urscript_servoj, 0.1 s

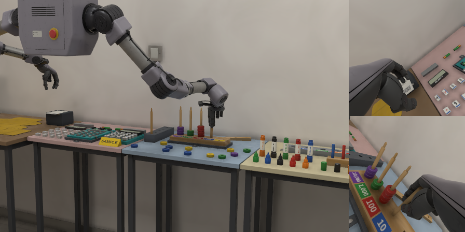R joints 17 34 70 70 -53 -52, 563 -458 102, 21 11 -97, 86 46 23, 2, tips 16 39 123, 21 59 126, 5 54 125, -12 43 55, -28 40 50. L joints -25 76 120 40 -45 43, 439 462 244, 0 0 -100, -100 0 0, 48, tips 15 -15 124, 23 -78 125, 5 -78 125, -11 -40 66, -27 -38 59. Torso joints 531. Base. Camera -1507 -1339 526, 87 46 -17, 47 -88 1
servoj([0.2885, 0.5980, 1.2298, 1.2202, -0.9290, -0.9072]) # right
rq_move(248) # right
set_thumb([0.016, 0.039, 0.123]) # right
set_index([0.021, 0.059, 0.126]) # right
set_middle([0.005, 0.054, 0.125]) # right
set_ring([-0.012, 0.043, 0.055]) # right
set_little([-0.028, 0.040, 0.050]) # right
servoj([-0.4418, 1.3278, 2.0955, 0.6995, -0.7795, 0.7578]) # left
rq_move(127) # left
set_thumb([0.015, -0.015, 0.124]) # left
set_index([0.023, -0.078, 0.125]) # left
set_middle([0.005, -0.078, 0.125]) # left
set_ring([-0.011, -0.040, 0.066]) # left
set_little([-0.027, -0.038, 0.059]) # left
set_torso([0.531])
set_base([0.000, 0.000, 0.0000])

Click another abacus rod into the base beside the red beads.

servoj([0.2946, 0.5941, 1.2198, 1.2219, -0.9318, -0.9120]) # right
rq_move(255) # right
set_index([0.021, 0.059, 0.125]) # right
set_middle([0.005, 0.053, 0.124]) # right
set_little([-0.027, 0.040, 0.051]) # right
servoj([-0.4399, 1.3251, 2.0942, 0.7007, -0.7807, 0.7540]) # left
rq_move(128) # left
set_base([0.000, 0.000, 0.0005])
